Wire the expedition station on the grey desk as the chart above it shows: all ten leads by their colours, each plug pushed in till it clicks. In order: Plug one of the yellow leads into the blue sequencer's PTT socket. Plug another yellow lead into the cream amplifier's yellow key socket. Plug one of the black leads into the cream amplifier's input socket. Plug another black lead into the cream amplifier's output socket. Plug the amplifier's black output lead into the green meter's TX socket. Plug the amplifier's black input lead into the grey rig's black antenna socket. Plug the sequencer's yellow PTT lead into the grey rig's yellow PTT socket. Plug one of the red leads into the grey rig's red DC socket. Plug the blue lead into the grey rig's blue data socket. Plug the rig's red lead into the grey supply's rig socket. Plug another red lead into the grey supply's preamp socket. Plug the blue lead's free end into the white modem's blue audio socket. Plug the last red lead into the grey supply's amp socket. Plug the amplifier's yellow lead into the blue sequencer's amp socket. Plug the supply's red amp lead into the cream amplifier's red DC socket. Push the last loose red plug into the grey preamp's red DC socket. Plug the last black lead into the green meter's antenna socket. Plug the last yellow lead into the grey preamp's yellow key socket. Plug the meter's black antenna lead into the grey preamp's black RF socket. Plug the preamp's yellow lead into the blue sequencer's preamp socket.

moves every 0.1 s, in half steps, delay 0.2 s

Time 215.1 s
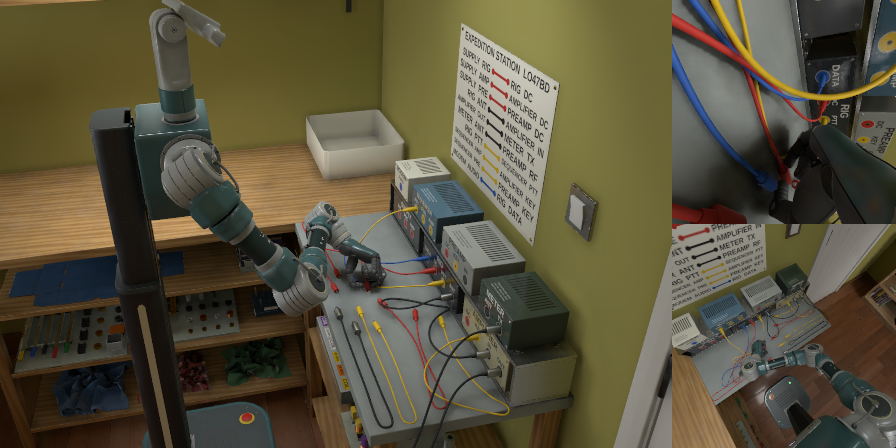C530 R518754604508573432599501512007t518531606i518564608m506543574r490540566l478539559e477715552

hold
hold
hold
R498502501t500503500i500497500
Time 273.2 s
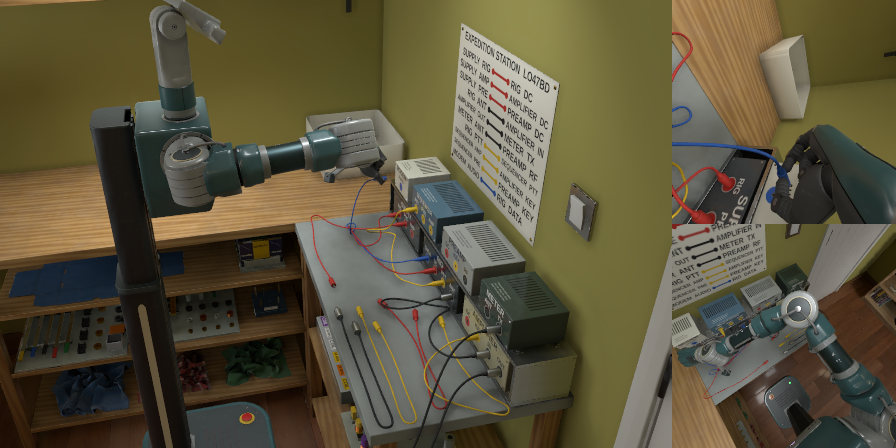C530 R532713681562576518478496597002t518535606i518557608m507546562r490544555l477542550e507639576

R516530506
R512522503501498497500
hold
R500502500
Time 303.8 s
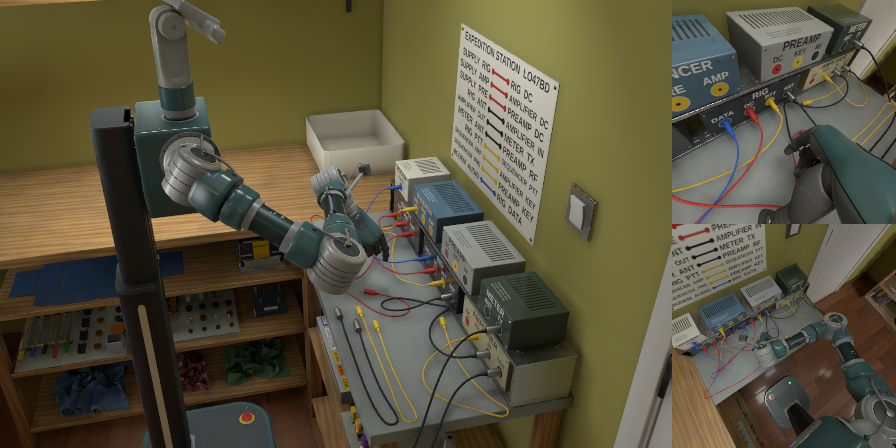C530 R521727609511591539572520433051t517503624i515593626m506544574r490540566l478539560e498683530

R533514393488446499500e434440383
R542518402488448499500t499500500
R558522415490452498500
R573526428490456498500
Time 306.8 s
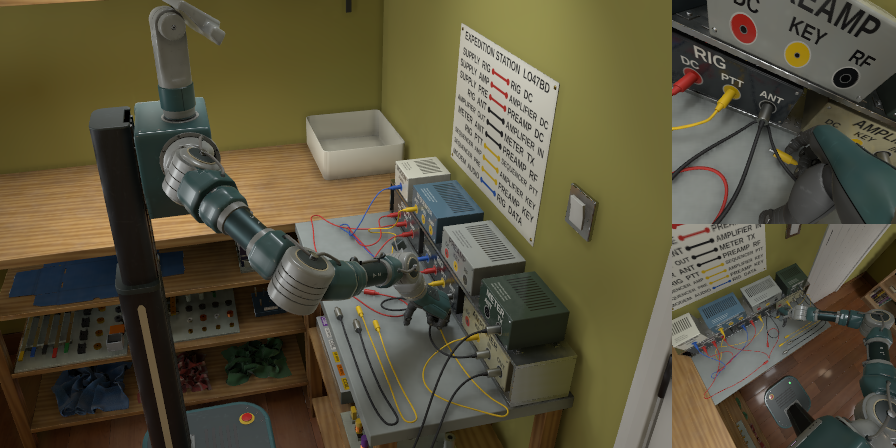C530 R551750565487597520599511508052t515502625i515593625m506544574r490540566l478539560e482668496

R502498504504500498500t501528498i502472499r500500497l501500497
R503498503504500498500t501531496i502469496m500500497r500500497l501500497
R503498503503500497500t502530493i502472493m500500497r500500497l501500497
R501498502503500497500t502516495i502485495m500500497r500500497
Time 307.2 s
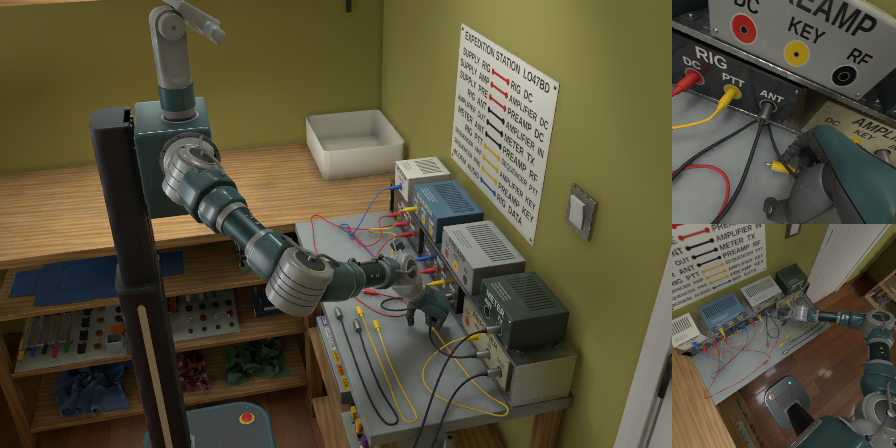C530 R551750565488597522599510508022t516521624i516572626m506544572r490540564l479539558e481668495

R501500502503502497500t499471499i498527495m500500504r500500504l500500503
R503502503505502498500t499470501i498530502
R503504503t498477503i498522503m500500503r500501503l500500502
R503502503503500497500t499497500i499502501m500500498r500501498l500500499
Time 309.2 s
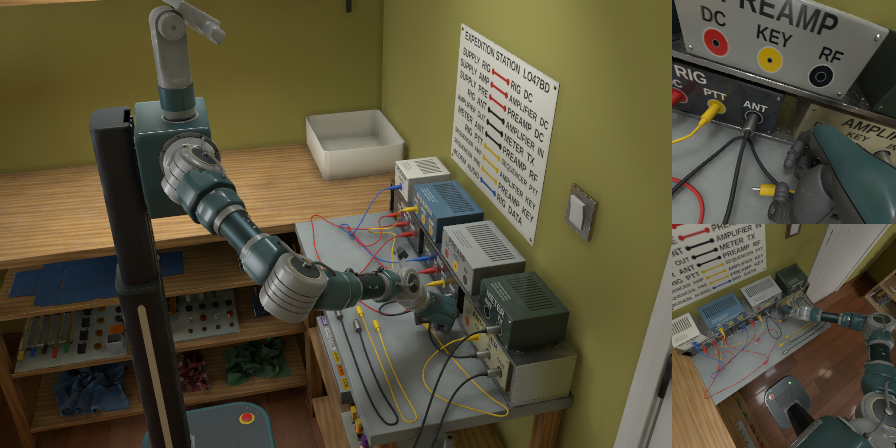C530 R556750563498594534600500506010t517529605i518563606m506543574r490540565l479539559e478670494

R496498502499498498500t500501500i500500501m500500501
R490502507500486500500m500500501
R483506512500472500500
R480506518500464500500
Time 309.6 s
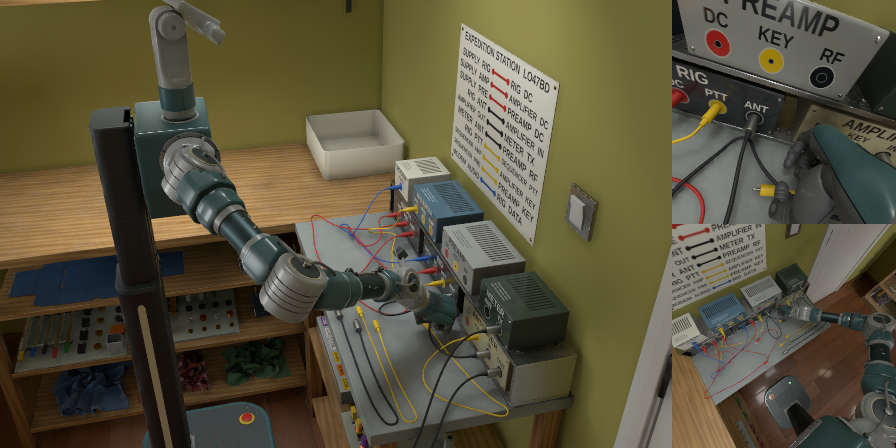C530 R556750564497594534600500508008t517530606i518564608m506543575r490540566l478539560e478670494

R478506519500462500500e523474512
R484506514502472499500e517480510
R491508509501484497500e510494507
R492510506
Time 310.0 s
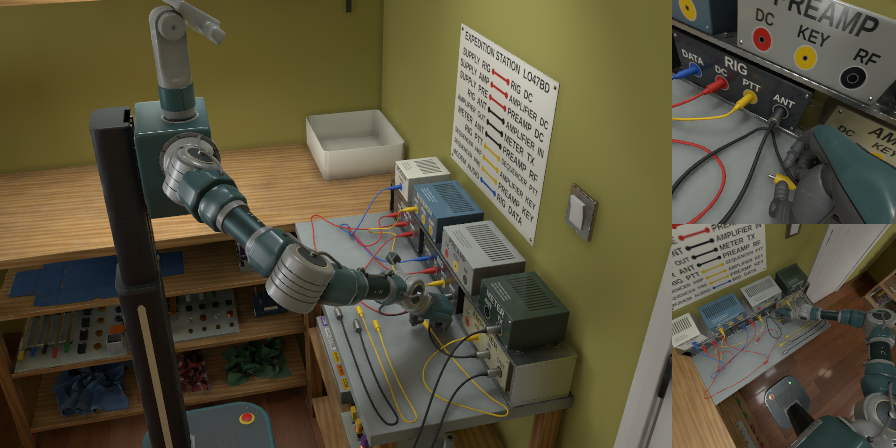C530 R552752567488594532594500533008t517531606i518564608m506543574r490540566l478539560e481666495

R495508502
R496504502
hold
Ri500499499
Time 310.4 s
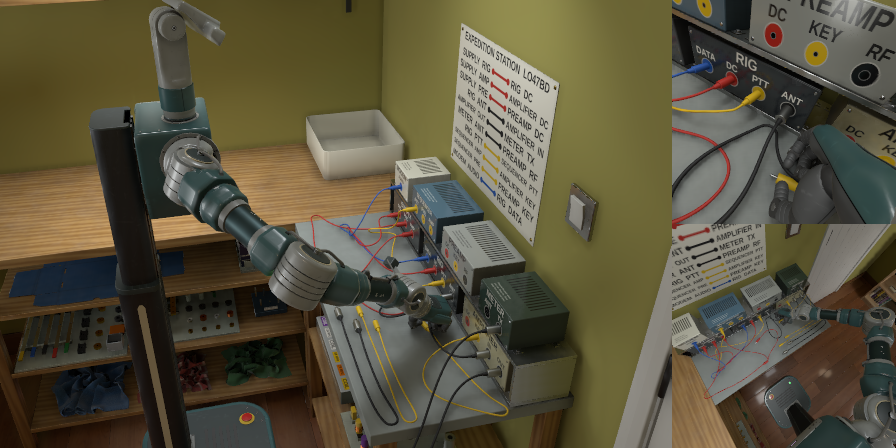C530 R551754567488594532593499537008t517531606i518564608m506543574r490540566l478539560e483666496

hold
Ri500499500
hold
R495500504
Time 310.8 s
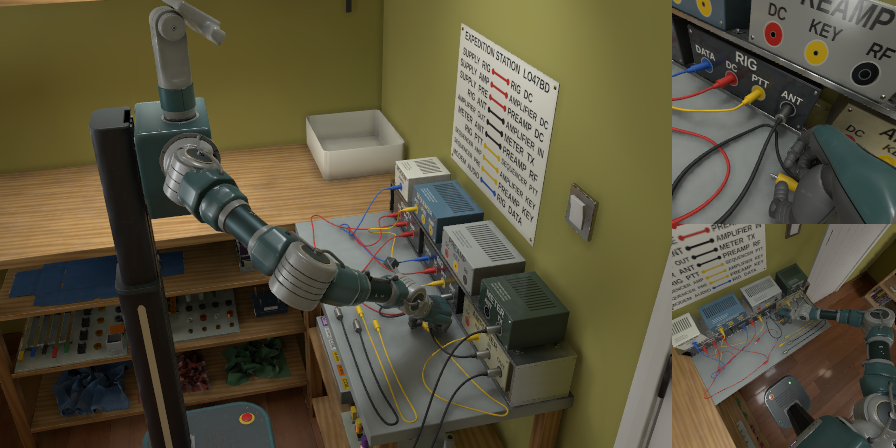C530 R551754567488594532593500537008t517530606i518563607m506543574r490540566l478539560e483666496

R494500505
hold
hold
hold
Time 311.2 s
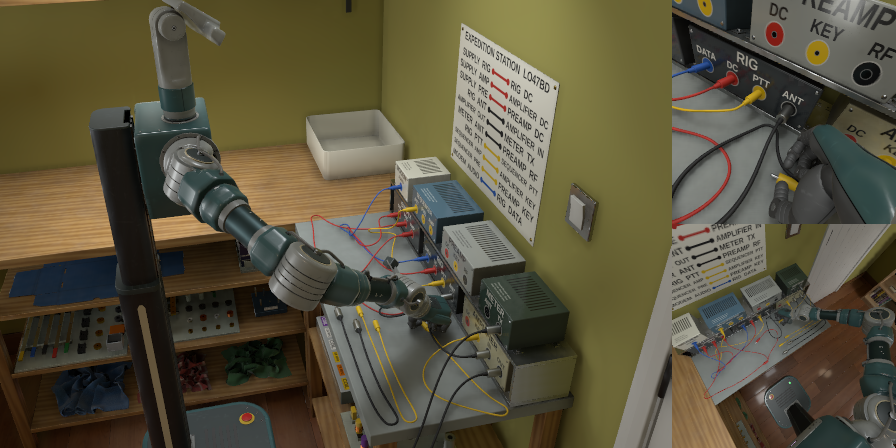C530 R551754567488594532593500537008t517530606i518563608m506543574r490540566l478539560e483666496

R496502502
R496504502
R496508502
R495510502i499501501
R496498502
hold
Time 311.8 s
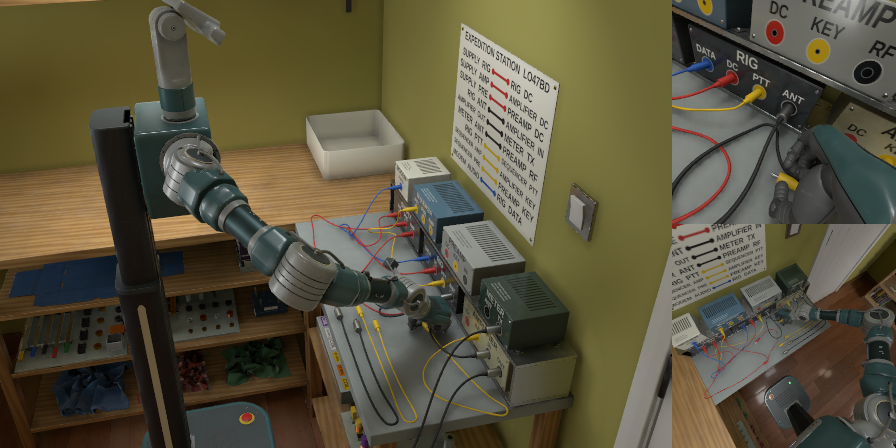C530 R551755567488594532593499537007t517530606i518562607m506543574r490540566l478539560e483666496

hold
hold
hold
hold
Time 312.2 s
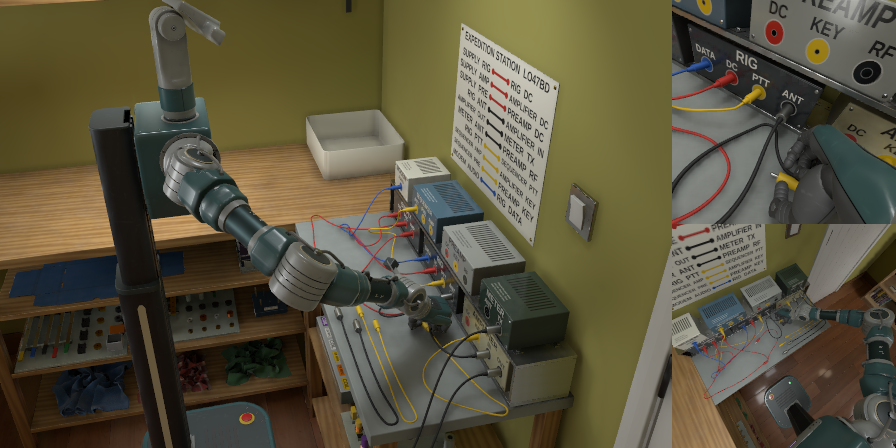C530 R551754567488594532593499537008t517531606i518563608m506543574r490540566l478539560e483666496

Rr500500499
hold
R497500497
R499500492
R501500488
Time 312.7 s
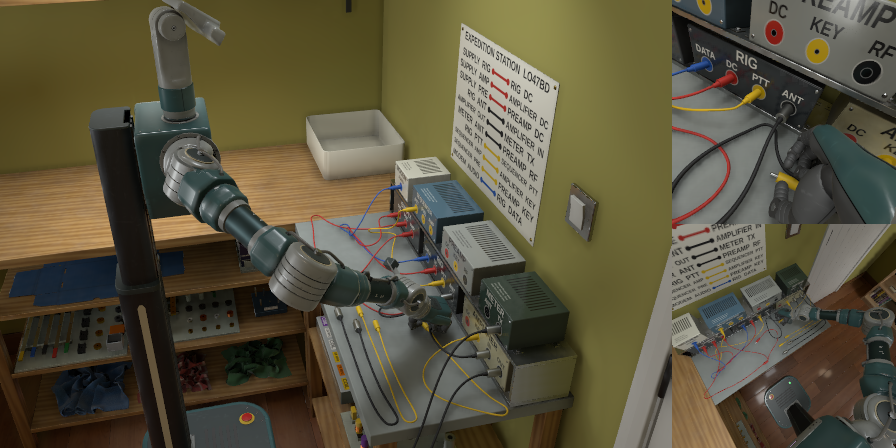C530 R551754567488594532593499537008t517531606i518563608m506543574r490540566l478539560e483666496

R501500488499498503500
R502498490
R499498494500500500500r500500501
hold
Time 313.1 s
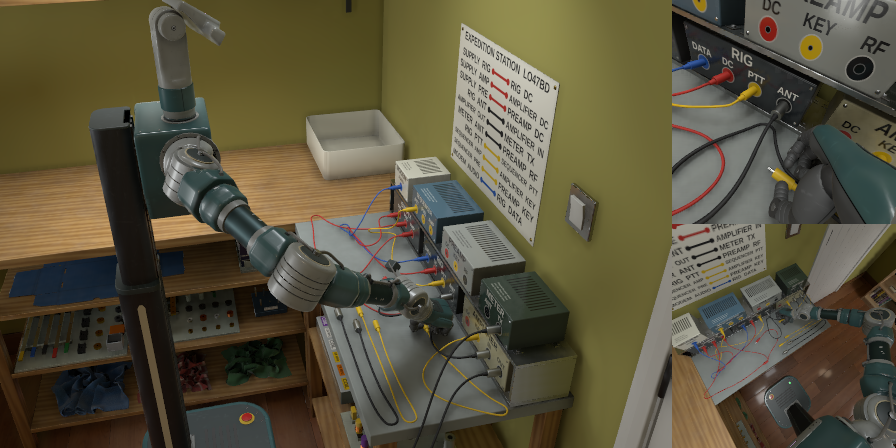C530 R552755565487594532593500538008t517531606i518563608m506543574r490540566l478539560e482666496

hold
hold
hold
R494498501500510500500
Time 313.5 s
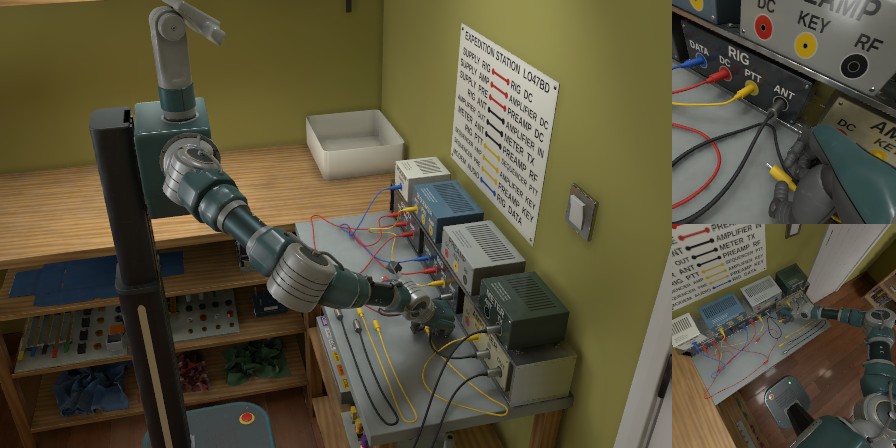C530 R552755564487594532593500538008t517531606i518564608m506543574r490540566l478539560e482666495

R488498499500518500500
R481500497500524500500
R477500497500526500500
R476498495500518500500i500499499
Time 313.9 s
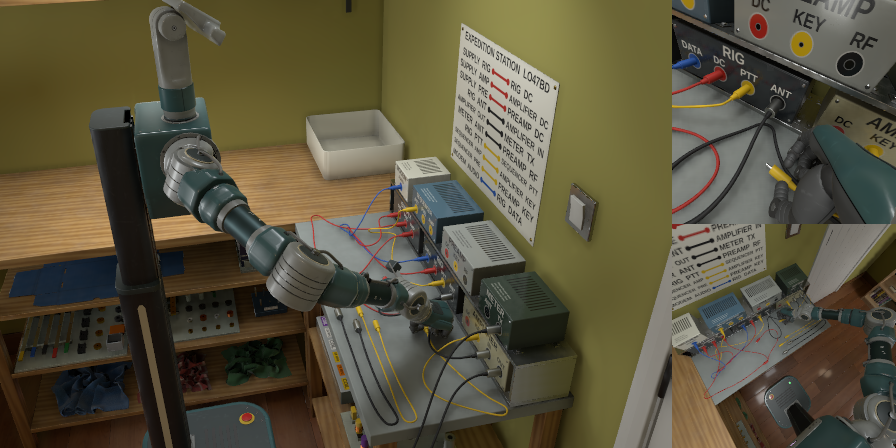C530 R552754563489594533595500531008t517531606i518564608m506543574r490540566l478539560e481665494

R474498496
R474498496
R473498499
R473498499
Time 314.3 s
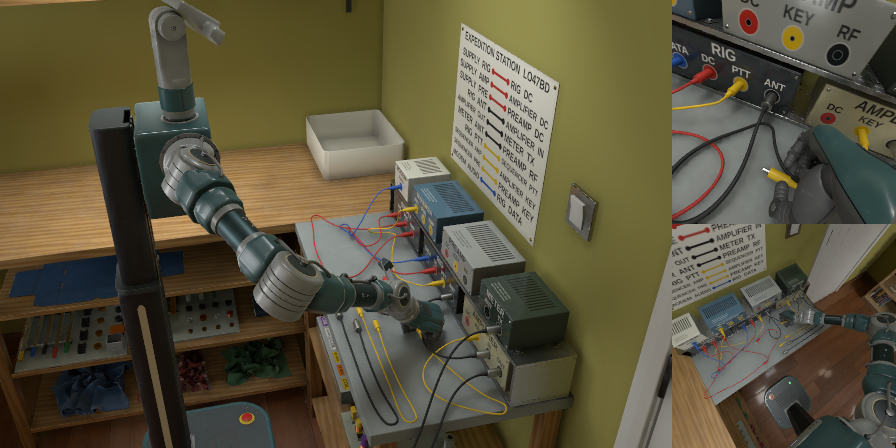C530 R547754562493594534598501519008t517531606i518563608m506543574r490540566l478539560e476668491

R477500497
R487500499
R494500501
hold
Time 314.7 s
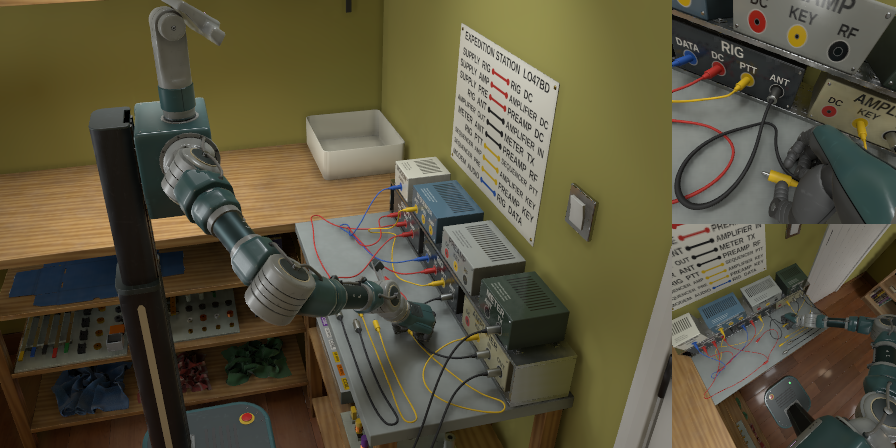C530 R542754561493594534598501519008t517531606i518563608m506543574r490540566l478539560e473668488

hold
R498494501t500499500i500502500
R499488503
R497484499499496498500t500499500
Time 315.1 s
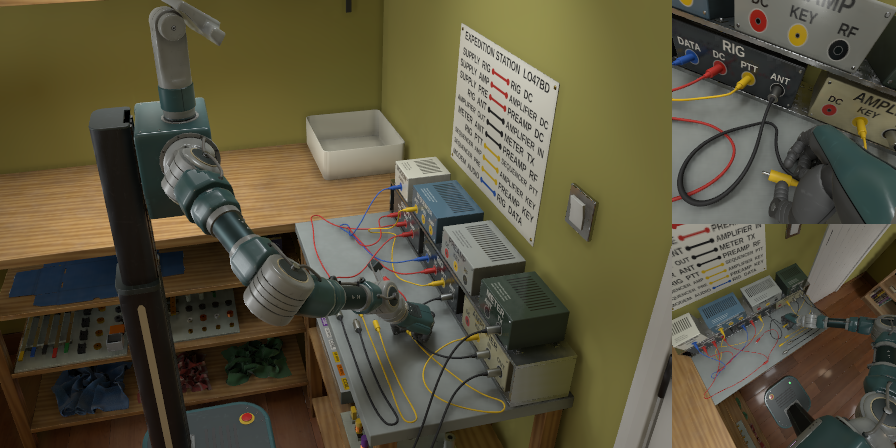C530 R542754561493594534598501519008t517530606i518563608m506543574r490540566l478539560e472668488

R498484495500492500500
R494486492500486500500
R493488490500484500500e508470499
R495492494
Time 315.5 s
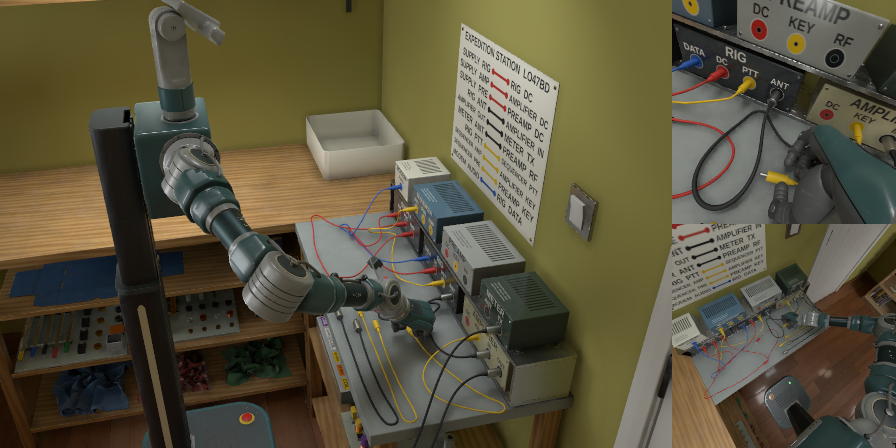C530 R541751560491594533597501523010t517529606i518565608m506543574r490540566l478539560e472665487

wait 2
R496498502
hold
R498502505500496500500
R499506507500492500500
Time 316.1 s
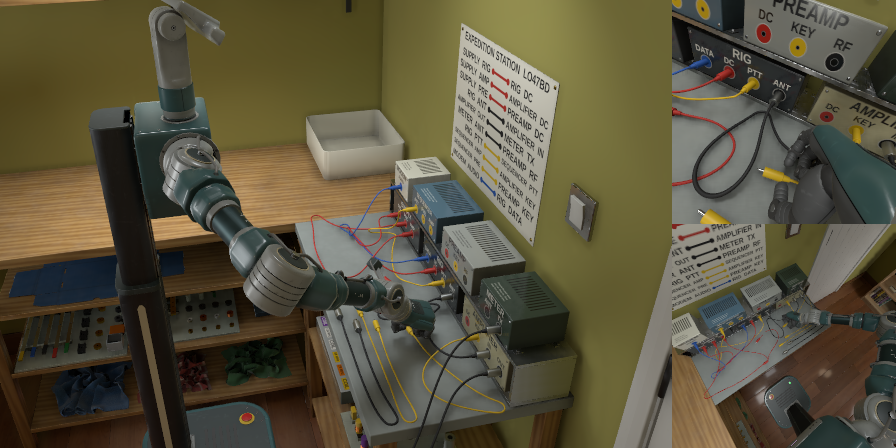C530 R541750559489594533596501529010t517529606i518565608m506543574r490540566l478539560e473661487

R499506507499490498500
R497506508499488498500
R497508508500490500500
R499508507500494500500
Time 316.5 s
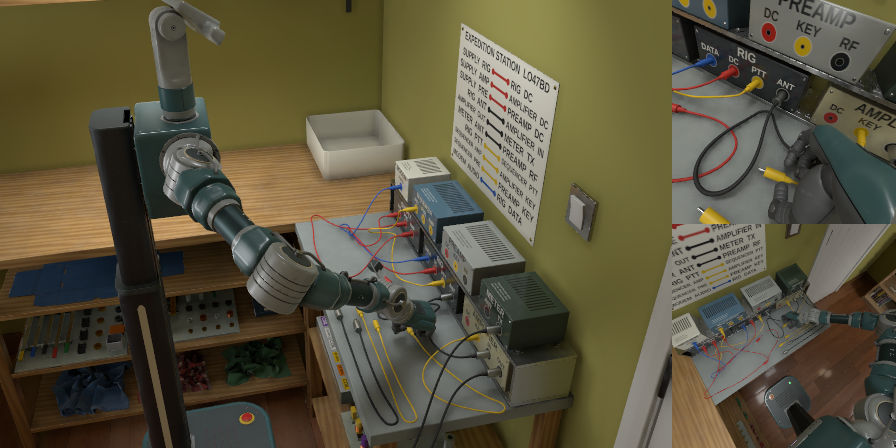C530 R541751559488594532594500534010t517529606i518565608m506543574r490540566l478539560e474661488

R497508503
R495510502
R495510502
R497510503
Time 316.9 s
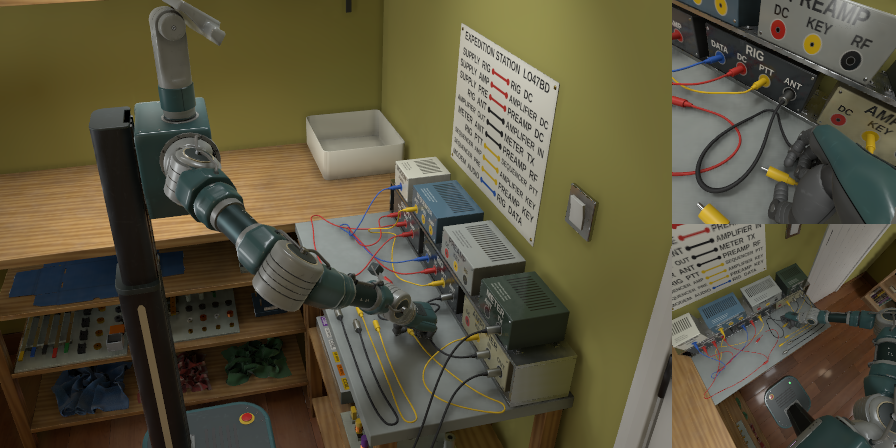C530 R541753560486594532592500539010t517529606i518565608m506543574r490540566l478539560e477661489

R497510503
R495510504
R495498504
hold
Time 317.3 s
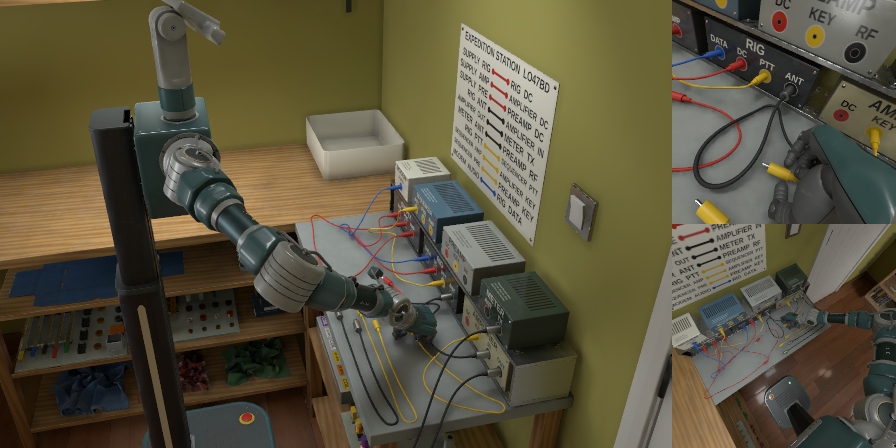C530 R541756560486594532592500539010t518529606i518565607m506543574r490540566l478539560e477662490

hold
hold
hold
hold
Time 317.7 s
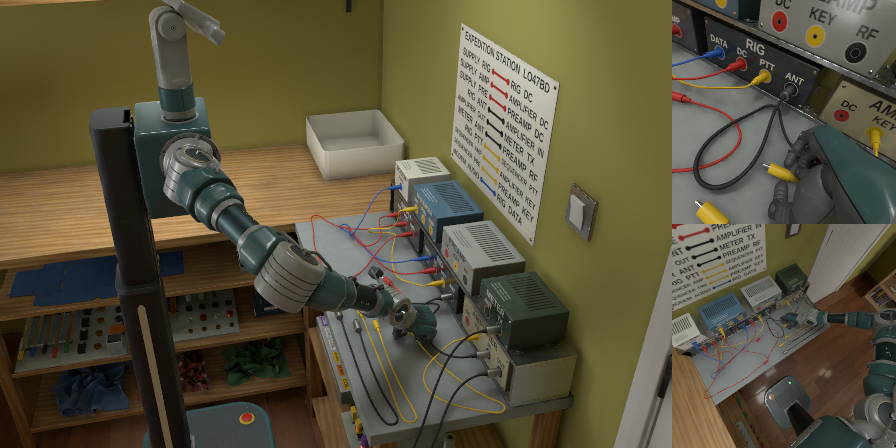C530 R541756560486594532592501538010t517529606i518565607m506543574r490540566l478539560e477662490

R495500502
R496502502t500503500i500498500
Rt500505500i500495500
hold
Ri501495500
R495502504i501495500
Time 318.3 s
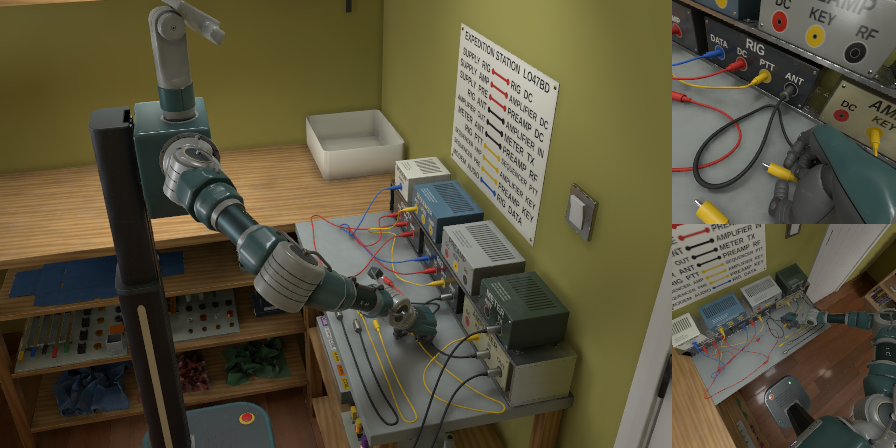C530 R541756560487594532592500539005t518533606i518562607m506543574r490540566l478539560e477662490

hold
Rt500502499i500496499r500500499
Rt501512494i502488493m500500497r500500497l501500498
Rt503520489i504482488
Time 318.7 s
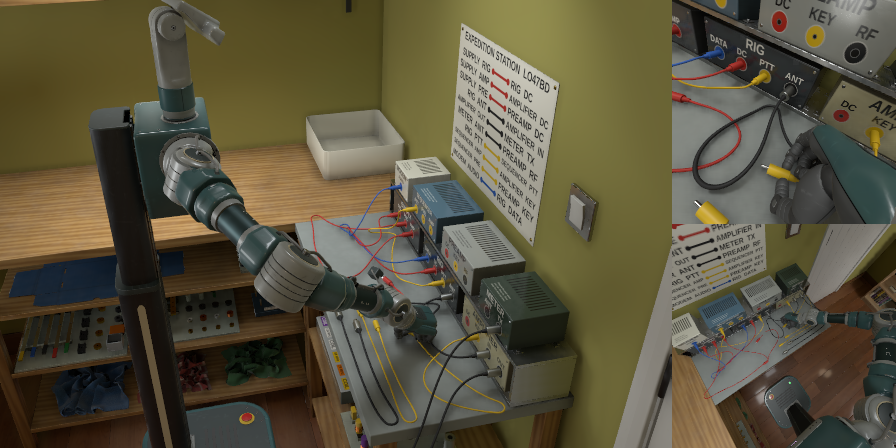C530 R542756560487594532592500538002t518534606i519558608m506543574r490540566l478539560e477662490

R495502502t503521487i505480487m500500497r500500497l501500497
R495500502m500500497r500500497l501500497
R495496502m500500497r500500497
R495490502t503521487m500500497r500500497l500500498
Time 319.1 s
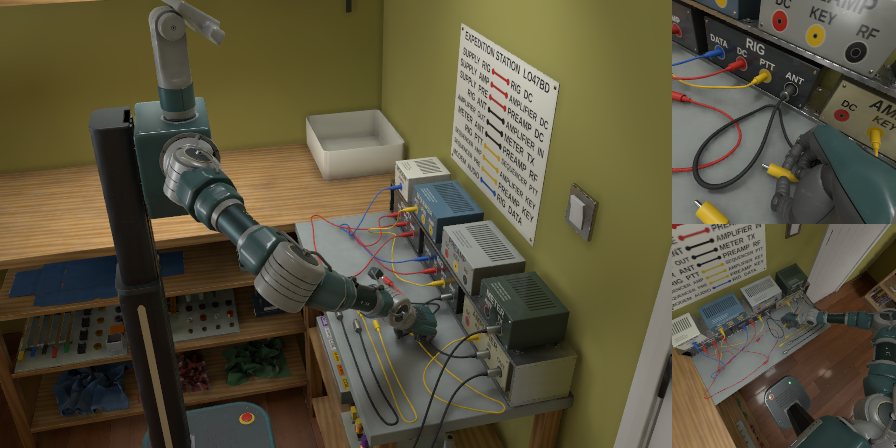C530 R541756560487594532592500539000t518536605i519557607m506543571r490540563l479539557e477662490

R492474506500504500500t502519488i504481488m500500497r500500497l500500498
R489458509501508502500t502515491i504484491m500500497l500500498
R481444515502518505500t501511494i502488494m500500497r500501497l500501498
R473436523501530508500t501510495i502489495m500500497l500501498
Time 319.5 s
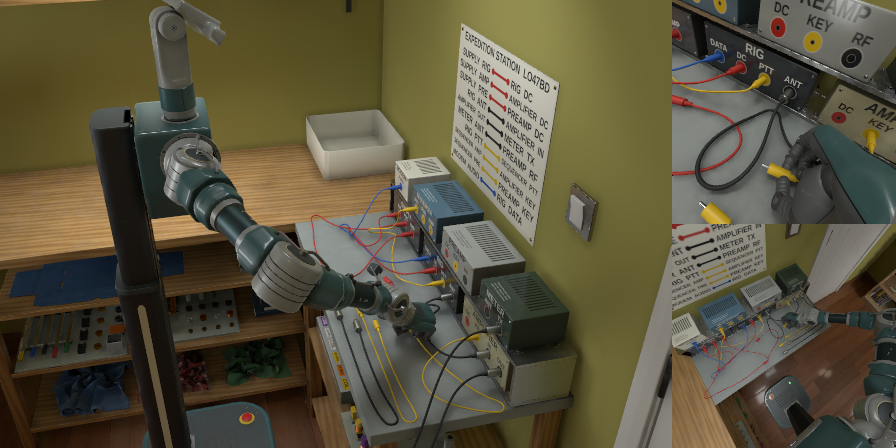C530 R541752560487594532593501537000t518536606i519557607m507543567r490540559l479539554e476661489

R471436537502540510500t501511494i502488493l500501498
R472440550505550511500t502514493i503486492m500501498r499501499
R472452561506558513500t502516491i501484490l500501499
R474460569505560515500t504518489i499484489m500501499r500501499
